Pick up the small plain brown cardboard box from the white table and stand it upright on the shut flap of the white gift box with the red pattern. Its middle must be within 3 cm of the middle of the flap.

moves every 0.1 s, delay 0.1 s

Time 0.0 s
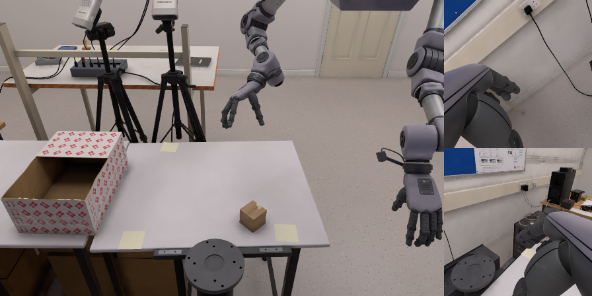C535 R518634473508582444407485466096t515488623i526605624m505606625r484606622l460602603e531588589 L618664395500600500504500600096t515512623i526395624m505394625r484394622l460398603e656593489

hold
B500496494
B499485479
B497472461
B495462448
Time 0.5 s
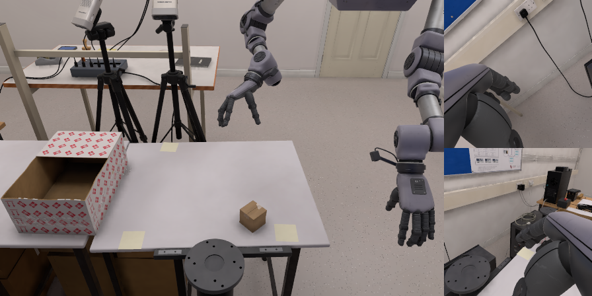C535 R512635477506582443406485469096t515488623i526605624m505606625r484606622l460602603e530588591 L610664395500600500507500600096t515512623i526395624m505394625r484394622l460398603e653593489

B495460444
B496465451
B498477468
hold
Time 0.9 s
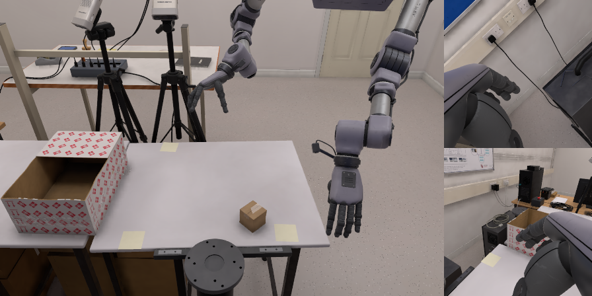C535 R486634498497582443403485483096t515488623i526605624m505606625r484606622l460602603e522587608 L570665403500600500522500598096t515512623i526395624m505394625r484394622l460398603e628593488

hold
hold
hold
hold
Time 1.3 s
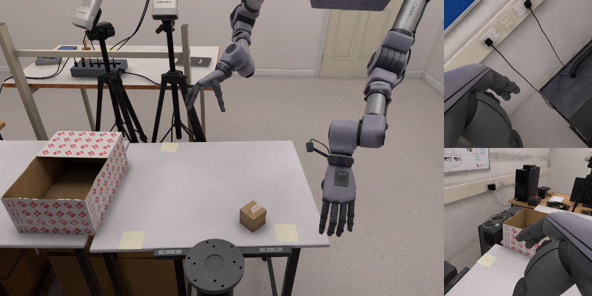C535 R485635499497582443402485484096t515488623i526605624m505606625r484606622l460602603e521588611 L569664403500600500523500597096t515512623i526395624m505394625r484394622l460398603e625593489

hold
R502507498502498498500
R504515496503496496500
R508523494504493494500
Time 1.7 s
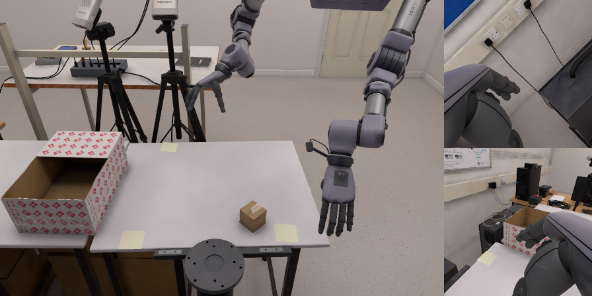C535 R486636499499583445402487482096t515488623i526605624m505606625r484606622l460602603e521588610 L569664403500600500523500597096t515512623i526395624m505394625r484394622l460398603e625593489

R511528492505490493500
R515532488505488492500
R518532485503487491500
R521530483500486491500
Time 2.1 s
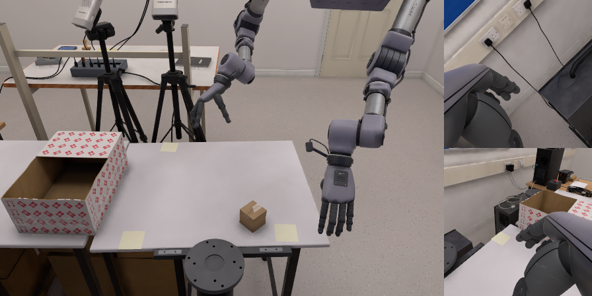C535 R493650494519585451406501465096t515488623i526605624m505606625r484606622l460602603e527595604 L569664403500600500523500597096t515512623i526395624m505394625r484394622l460398603e625593489

R522526481498486491500
R523523478496486492500
R524519476494487493500
R524516474491488494500
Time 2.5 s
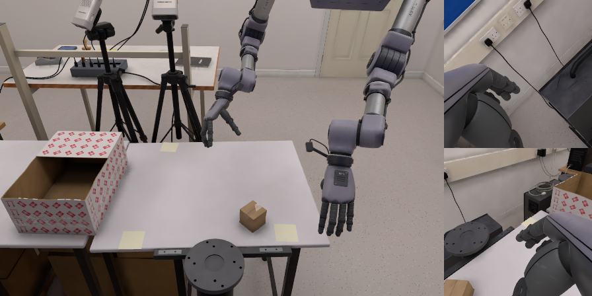C535 R502659486536581453414508449096t515488623i526605624m505606625r484606622l460602603e531600598 L569664403500600500523500597096t515512623i526395624m505394625r484394622l460398603e625593489

R524513472490489495500
R522510473489492497500
R520507474489494498500
R515504479491496498500
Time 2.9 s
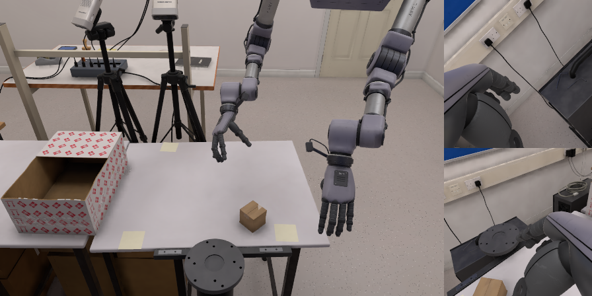C535 R512664474547571447423504437096t515488623i526605624m505606625r484606622l460602603e537605589 L569664403500600500523500597096t515512623i526395624m505394625r484394622l460398603e625593489

R510502484494497499500
R505501492497498500500
hold
hold
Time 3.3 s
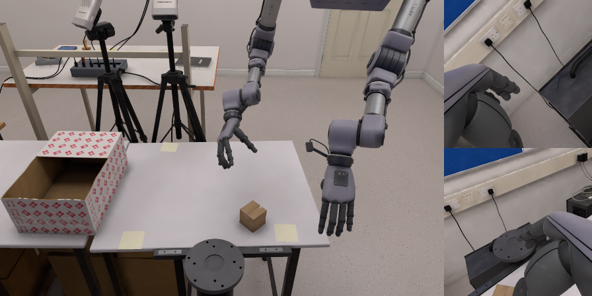C535 R516665469550566444425500433096t515488623i526605624m505606625r484606622l460602603e540608584 L569664403500600500523500597096t515512623i526395624m505394625r484394622l460398603e625593489

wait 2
R500504500e500504500 L500504500e500504500
R500511500e500511500 L500511500e500511500
R500519500e500519500 L500519500e500518500
R500524500e500522499 L500524500e500521498
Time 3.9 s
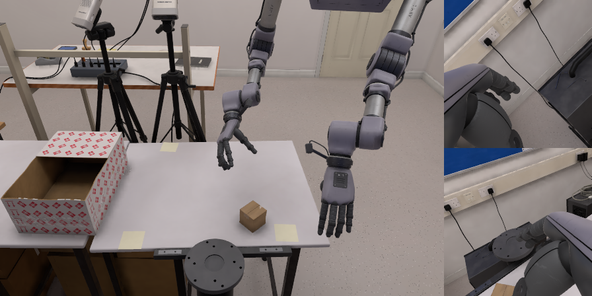C535 R516667469550566444425500433096t515488623i526605624m505606625r484606622l460602603e540610584 L569667403500600500523500597096t515512623i526395624m505394625r484394622l460398603e625595489

R500527500e501523498 L500527500e500521497
R500527500e501523499 L500527500e500521498
R500523500e500522500 L500523500e500522499
R500521500e500522500 L500521500e500522500
